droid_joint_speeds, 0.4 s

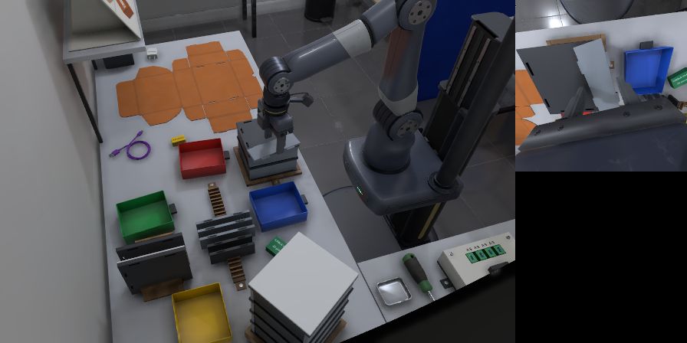R joints -3 16 92 -1 72 -10, 442 16 149, 0 -2 -100, -23 97 -2, 58. Torso joints 390. Base. Camera 686 800 969, -16 -64 -76, -97 25 -1

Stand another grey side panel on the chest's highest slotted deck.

[-0.62, 0.01, 0.07, -0.91, 0.10, 0.89, 0.78, 0.000, 0.000, 0.000, 0.000]
